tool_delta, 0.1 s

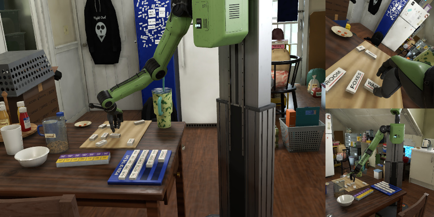R -292 594 1725, 0 100 6, 25 -5 97, 33, tips 14 23 124, 24 71 125, 7 70 125, -10 40 66. Base. Camera 653, -2 28 96, 100 7 0

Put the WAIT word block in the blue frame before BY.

R505499518502499502499t500500500i500500500m500500500r500501499 B500500500
